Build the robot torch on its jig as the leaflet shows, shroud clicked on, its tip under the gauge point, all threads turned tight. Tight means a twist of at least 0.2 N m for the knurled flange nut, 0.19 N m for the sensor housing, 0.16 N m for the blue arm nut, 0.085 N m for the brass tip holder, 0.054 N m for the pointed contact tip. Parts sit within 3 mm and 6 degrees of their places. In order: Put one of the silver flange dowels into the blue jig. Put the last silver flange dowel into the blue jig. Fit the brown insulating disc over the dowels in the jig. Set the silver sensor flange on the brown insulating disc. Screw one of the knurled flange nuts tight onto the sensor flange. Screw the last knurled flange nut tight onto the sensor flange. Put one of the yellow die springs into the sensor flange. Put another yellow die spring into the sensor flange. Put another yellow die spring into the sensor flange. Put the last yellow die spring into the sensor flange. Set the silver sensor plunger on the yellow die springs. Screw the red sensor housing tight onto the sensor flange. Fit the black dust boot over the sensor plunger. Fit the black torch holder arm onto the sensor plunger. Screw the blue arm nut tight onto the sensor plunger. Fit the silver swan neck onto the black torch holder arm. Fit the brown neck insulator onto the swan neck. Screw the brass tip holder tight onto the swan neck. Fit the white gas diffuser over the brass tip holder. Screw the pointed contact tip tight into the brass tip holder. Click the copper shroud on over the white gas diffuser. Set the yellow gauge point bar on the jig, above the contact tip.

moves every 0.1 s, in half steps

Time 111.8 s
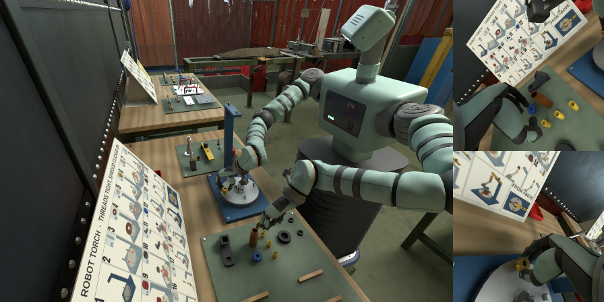C533 R502640401500600500411500545015t507527603i521555605m506554605e543595463 L537633353500600500587500550012t514478590i514444591m505463562e609562318

R502494501500492500500t500499500i500501500m500501500
R503494503498486499500t500499500i500502500m500502500
R503496503498462499500t501499500i500502500
R502496504499436502500t501498500i500502500m500502500
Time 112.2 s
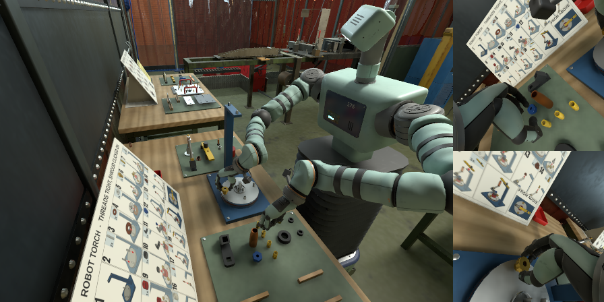C533 R502640400501600500406501535019t507525604i522557605m506556606e540596467 L537634353500600500587500550012t514478590i514444591m505463562e609562318

R502496504499426502500t503492500i499506500m500506499
R500496503498426499500t505491500i499507500m500507499
R500498503500424497500t504495500i499504500
R500498503500430500500i499500500m500501500e480484553
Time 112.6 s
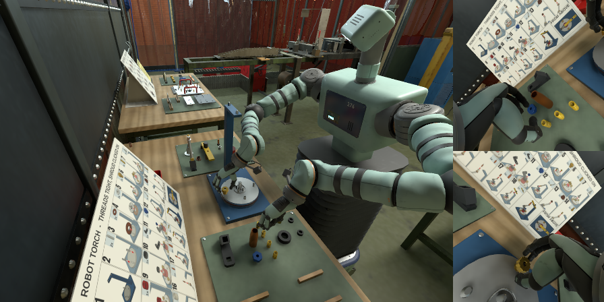C533 R502640400500600500404500473034t511517604i521564605m505563605e534595482 L537633353500600500587500550012t514478590i514444591m505463562e609562318

R500496503497456500500t501501501i499497500m500498501
hold
hold
Rt501500500
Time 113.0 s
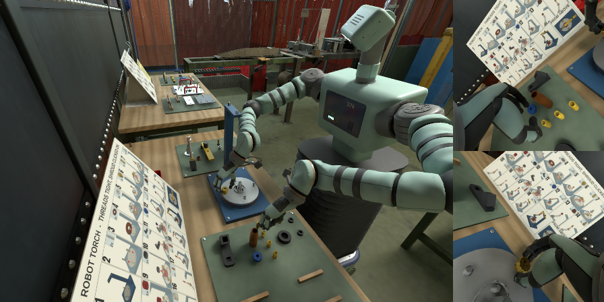C533 R502640400500600499411500454031t512517605i520561605m505561606e533593486 L537633353500600500587500550012t514478590i514444591m505463562e609562318

hold
hold
hold
R502498504
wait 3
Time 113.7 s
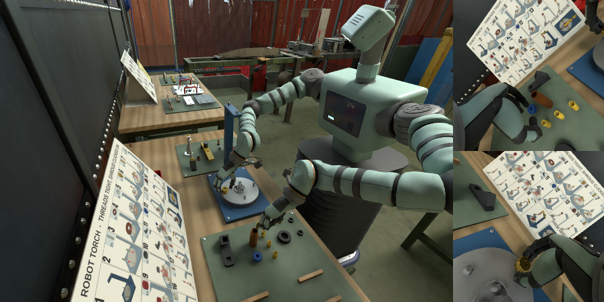C533 R502640401500600499411500455031t513517605i520561605m505561606e533594486 L537633353500600500587500550012t514478590i514444591m505463562e609562318

R502496501500502500500t500505500i500495500m500494500
R502496501500504500500
R502496501500504500500t500505500i500495500m500494500
R502496501500504500500t500505500i501500500m500499499
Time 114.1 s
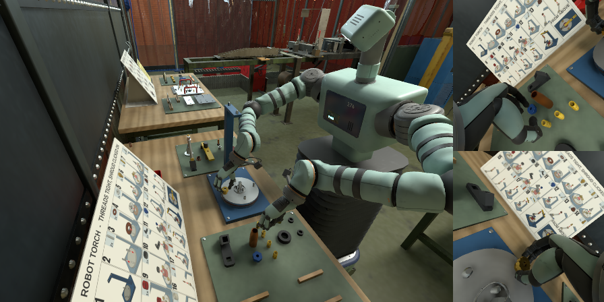C533 R502640401500600500410500457022t513522605i520557605m505556606e533594486 L537634353500600500587500550012t514478590i514444591m505463562e609562318

R503498503500504500500t500504500i500501500
R503498503500508500500t500500499i500499500m500498499
R503496503500528500500t501507498i499494499m500493498
R502496501500548500500t502515495i499490498m499489497
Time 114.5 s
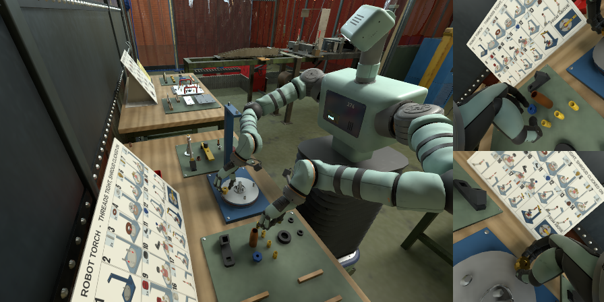C533 R502640401501600499404501472019t512524604i520556605m506555605e534594483 L537633353500600500587500550012t514478590i514444591m505463562e609562318

R502496501502556501500t503523492i498487496m499486495
R503496503502558501500t504526490i498487496m499486494
R503496503500558500500t507528488i497487495m499485493
R502496504500558500500e523498444
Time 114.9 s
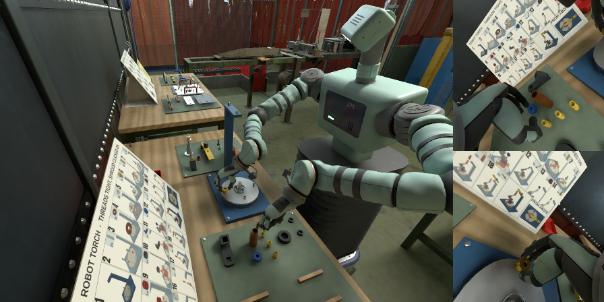C533 R502640400501600500400501509015t506526603i521554605m505554605e538596473 L537634353500600500587500550012t514478590i514444591m505463562e609562318

R502496504502560501500t512527488i497487495m500485493
R502496504502556501500
R502496507502534501500
hold
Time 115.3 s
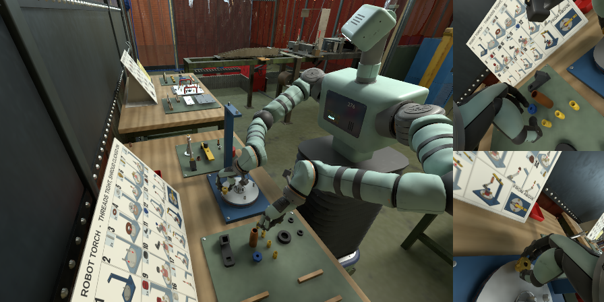C533 R502640400500600500410500544015t507527603i522554605m505555605e543596463 L537634353500600500587500550012t514478590i514444591m505463562e609562318

R502496507500504500500t513526488i496487495
hold
Rt514526488i496486495m499484493
Rt511520492i497490496m500488495
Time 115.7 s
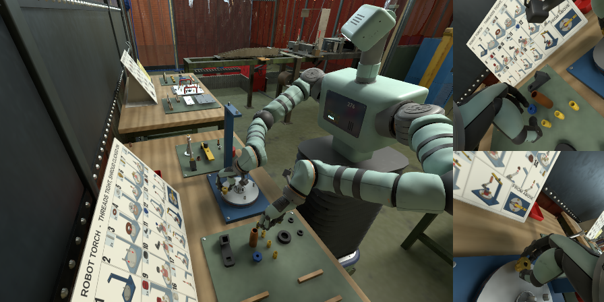C533 R502640400500600500411500545015t507527603i522554605m504555605e543596462 L537634353500600500587500550012t514478590i514444591m505463562e609562318

R502494507t504507498i499497499m500496498
Rt499500500i500501500m501500500
R502494507t499499500i500501500m500501500
Rt500499500i499502500m500502500
R502494504t500499500i499502500m500503500
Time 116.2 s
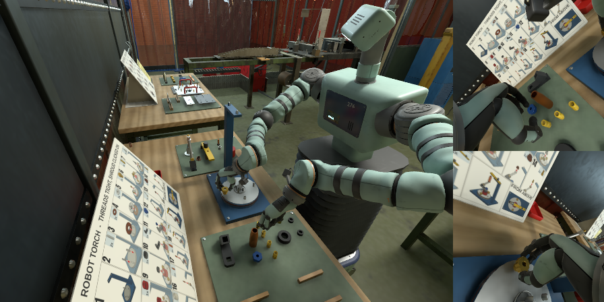C533 R502640401500600500411500545019t507524604i523556605m505556605e543596463 L537633353500600500587500550012t514478590i514444591m505463562e609562318

R500492503t501494500i499505500m500506500
R500480503t504489500i499509500m500507500
R505466507500498500500t505491500i499506500
R518456520500490500500t504495501i499503500
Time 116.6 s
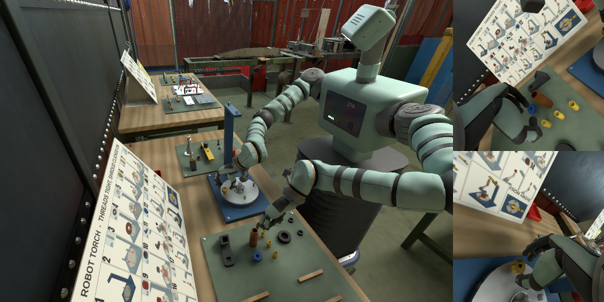C533 R502637401500600500411500545033t509517604i521563605m505562605e542595463 L537634353500600500587500550012t514478590i514444591m505463562e609562318

R532458537500482500500e482518550
R547470556500474500500t501500501i499500500e483530574
R557484570500466500500
R563488575501464498500
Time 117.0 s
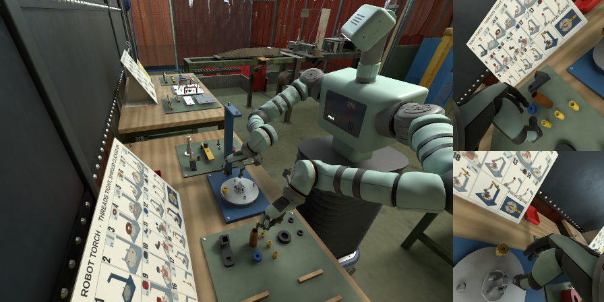C533 R511629412499600499404499526037t512514605i520564605m505564605e539602479 L537633353500600500587500550012t514478590i514444591m505463562e609562318

R563490575501464498500e481502596
R560490575501462498500e470470600
R556490577503462497500t501500500e484480598
R542492578503462497500
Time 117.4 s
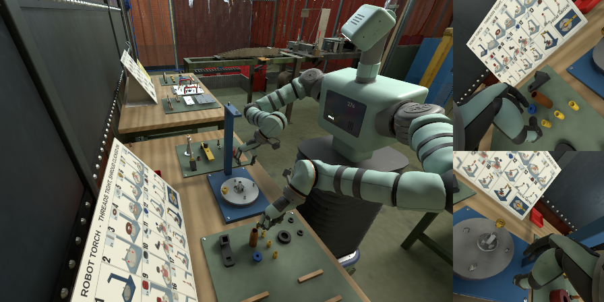C533 R524627428499600499400499498037t512514605i520564605m505564605e536601501 L537634353500600500587500550012t514478590i514444591m505463562e609562318

R527494581503462497500
R508496584501464498500
R490498588501464498500e542502619
R478500590501462498500e551490624
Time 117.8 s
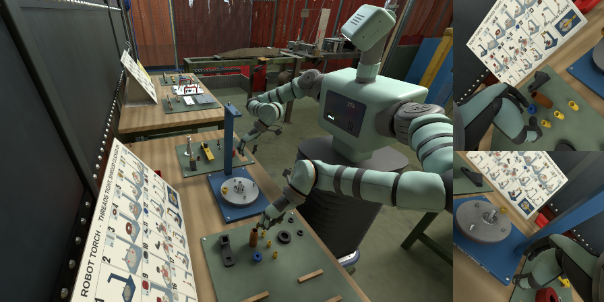C533 R526627444500600499404500473037t513514605i520564605m505564605e542602526 L537633353500600500587500550012t514478590i514444591m505463562e609562318

R472502591501462498500e555468622
R473506589500462500500
R473508589500462500500
R473512589500462500500
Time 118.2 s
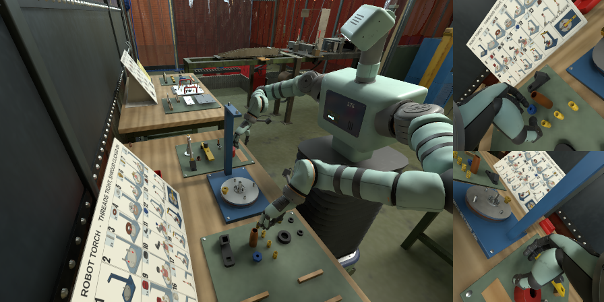C533 R520628464501600500415501447037t513514605i520564605m505564605e555592552 L537633354500600500587500550012t514478590i514444591m505463562e609562318

R472516588500464500500
R473518589500462500500
R473518589499462502500e542444540
R472518588499462502500e532460527
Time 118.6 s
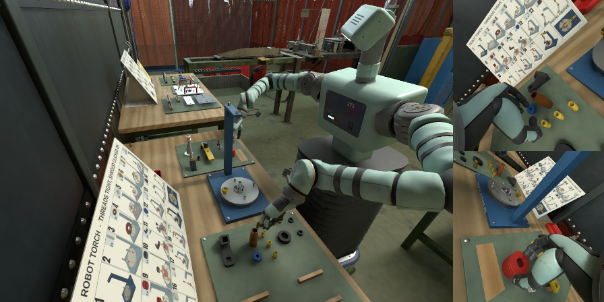C533 R514633484501600500435501424037t513514605i520564605m505564605e567578565 L537633354500600500587500550012t514478590i514444591m505463562e609562318

R473518587500464500500e523478516
R475516581500466500500e516500508
R479514570500470503500
R485510553502478501500
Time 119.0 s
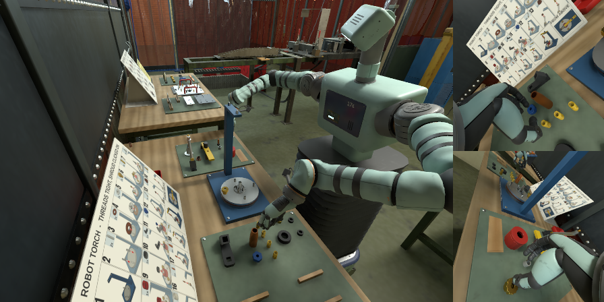C533 R506637504500600499459499409037t513514605i520564605m505564605e572577568 L537633354500600500587500550012t514478590i514444591m505463562e609562318

R492506535501484498500
R497500516
R502498504502498501500
hold
